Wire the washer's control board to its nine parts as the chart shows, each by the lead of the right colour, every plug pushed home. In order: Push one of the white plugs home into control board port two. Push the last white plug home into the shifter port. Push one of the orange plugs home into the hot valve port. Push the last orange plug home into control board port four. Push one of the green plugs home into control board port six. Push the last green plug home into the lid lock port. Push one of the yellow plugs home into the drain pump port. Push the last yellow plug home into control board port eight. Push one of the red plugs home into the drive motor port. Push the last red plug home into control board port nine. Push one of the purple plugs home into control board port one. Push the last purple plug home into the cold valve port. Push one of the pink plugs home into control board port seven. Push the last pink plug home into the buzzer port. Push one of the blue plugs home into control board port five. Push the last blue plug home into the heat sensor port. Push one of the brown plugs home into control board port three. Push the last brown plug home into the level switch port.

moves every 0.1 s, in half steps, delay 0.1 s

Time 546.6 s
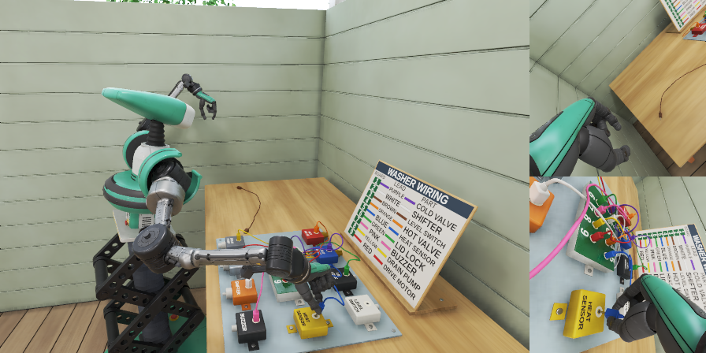C518 R535629402540591486533500594003t516534624i516558626m507545563r490543556l478542551e436600416 L426552662500600500400500502016t515475624i516432625m507457574r490460565l479461560e348565649

R504506501
R500504500
R496502501
R491500502
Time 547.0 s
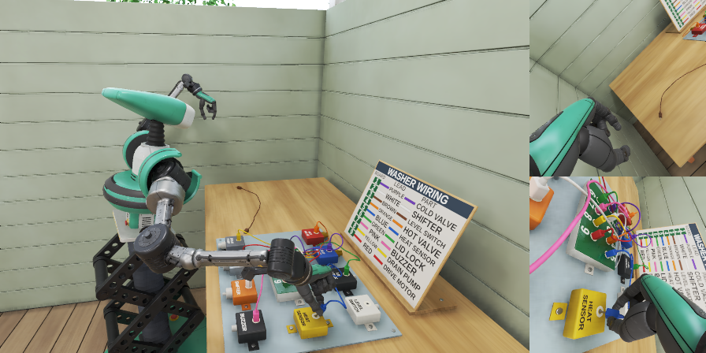C518 R535630402540590486533500594003t516534624i516558626m507545563r490543556l478542551e436600416 L426552662500600500400500502016t515475624i516432625m507457574r490460565l479461560e348565649

R489500502i502490497
R489502502
R489502502t502510497i502489496
R492502500t503512496i502487495
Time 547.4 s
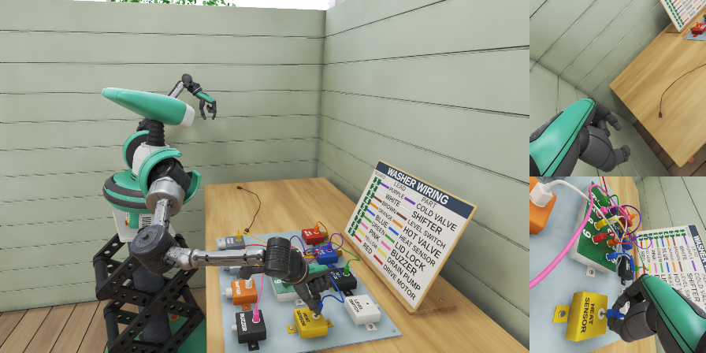C518 R533630403540590486533500594003t516534624i516558626m507545563r490543556l478542551e434601416 L426552662500600500400500502016t515475624i516432625m507457574r490460565l479461560e348565649

Rt503514496i502486495m500500499r500500499
R498502500t502512496i502488495
Rt502514496i502486495
Rt502515495i502484494
